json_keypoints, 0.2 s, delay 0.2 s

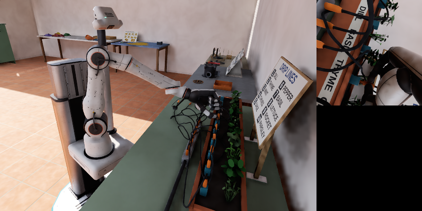R 555 427 962, 90 -21 -37, 24 97 4, 0, tips 25 53 155, 26 80 157, 9 65 89, -14 61 79, -31 59 72. Base. Camera 882 -432 1420, -60 68 -43, 74 67 3
{"arm": {"points": [446.3, 452.5, 1007.2, 552.2, 417.4, 961.9, 557.0, 436.8, 962.7], "thumb": [24.8, 53.3, 154.6], "index": [26.0, 79.7, 156.5], "middle": [9.0, 64.6, 88.6], "ring": [-14.5, 61.3, 79.3], "little": [-31.2, 59.1, 72.2]}, "base": [0.0, 0.0, 0.000]}

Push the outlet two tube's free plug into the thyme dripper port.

{"arm": {"points": [445.9, 452.6, 1004.4, 551.8, 417.5, 959.1, 556.8, 437.0, 959.9], "thumb": [25.9, 58.4, 152.5], "index": [26.9, 74.8, 154.3], "middle": [9.1, 64.6, 88.5], "ring": [-15.1, 62.0, 78.9], "little": [-30.5, 59.0, 72.5]}, "base": [-0.2, 0.1, 0.000]}
